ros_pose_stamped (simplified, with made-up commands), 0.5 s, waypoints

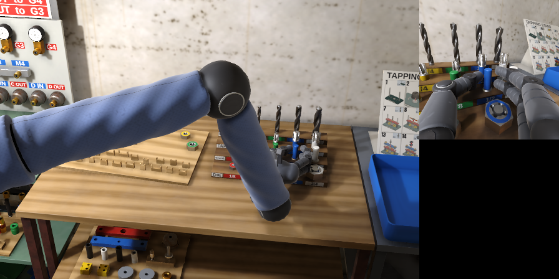R 25 -1231 70, 36 -93 -4, -93 -36 -1, 23, tips 0 -24 177, 15 22 178, -15 21 178. Base. Camera -827 -118 967, 64 -56 -53, -66 -76 1
pose: {position: {x: 0.0247, y: -1.2305, z: 0.0699}, orientation: {x: 0.592, y: -0.410, z: 0.574, w: 0.391}}
gripper: {position: 0.0232}
thumb: {thumb_x: 0.0000, thumb_y: -0.0242, thumb_z: 0.1770}
index: {index_x: 0.0152, index_y: 0.0218, index_z: 0.1782}
middle: {middle_x: -0.0152, middle_y: 0.0213, middle_z: 0.1777}
base: {forward: 0.0000, left: 0.0000, turn_left: 0.000}

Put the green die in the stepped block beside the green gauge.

pose: {position: {x: 0.0167, y: -1.2095, z: 0.0806}, orientation: {x: 0.592, y: -0.410, z: 0.574, w: 0.391}}
gripper: {position: 0.0233}
thumb: {thumb_x: 0.0000, thumb_y: -0.0239, thumb_z: 0.1769}
index: {index_x: 0.0152, index_y: 0.0227, index_z: 0.1782}
middle: {middle_x: -0.0152, middle_y: 0.0218, middle_z: 0.1777}
